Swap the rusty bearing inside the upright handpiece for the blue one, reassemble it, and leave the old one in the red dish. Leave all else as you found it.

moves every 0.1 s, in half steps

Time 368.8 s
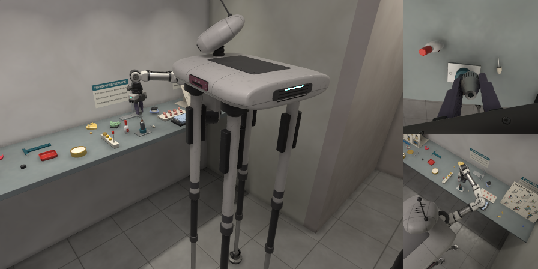C527 R401657636501600500551500586026e490609652

R474584560500548500500
R479588548501544502500e488538504
R486582534501538502500e493540504
R490568521501532502500e493548504
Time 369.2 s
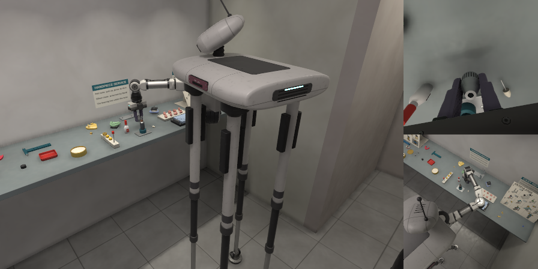C527 R397675646500600499576500565026e488618653

R495550509500522500500e499538503
R499534503500514500500
R500524500
R500518500
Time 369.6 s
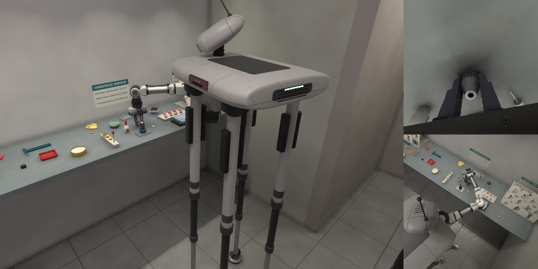C527 R396684648500600499583500556026e487624653

R500510500
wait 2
R500504500500500500510
R500502500
hold
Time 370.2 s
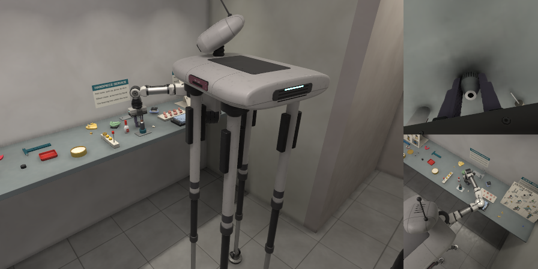C527 R396684648500600500583500555026e487624653

hold
hold
R500496500
R500484500
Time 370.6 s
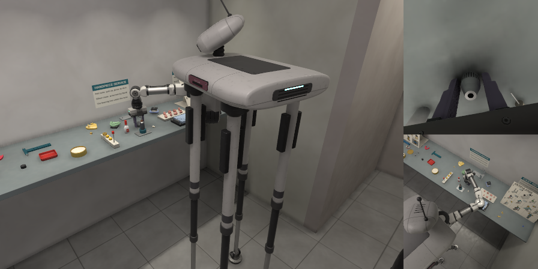C527 R396684648500600500583500556036e487625653

R500468500
R500450500
R501438497500498500500e501464497
R509428482500496500500e505456497
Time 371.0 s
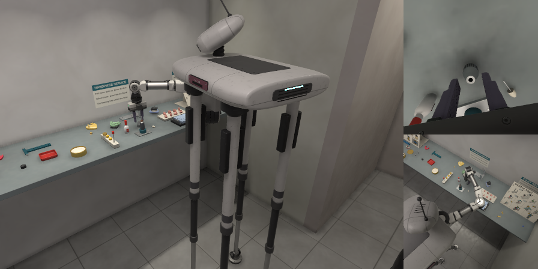C527 R396673647500600500583500556036e487620653

R517424463500494500500e510458497
R524424446500492500500e514460497
R528430435500492500500e516460497
R531440427500492500500
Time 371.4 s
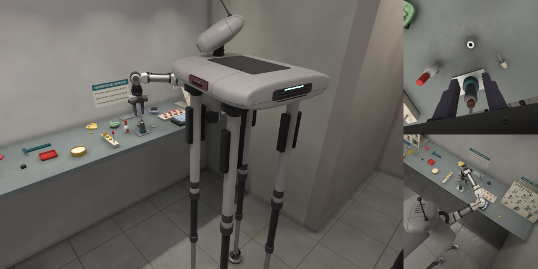C527 R402657635499600500579500561036e490611652

R533456426499492498500
R528488439499492498500
R518518460499494498500
R507536479
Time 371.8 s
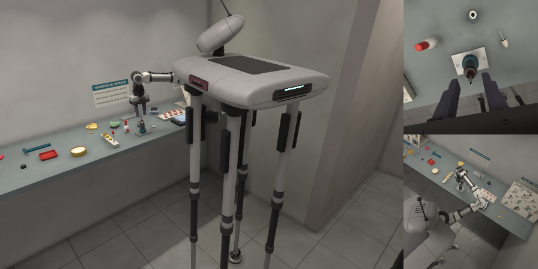C527 R407656624500600500576500565036e492609652

R503542492e502514504
R500538500
R500530500
R500518500
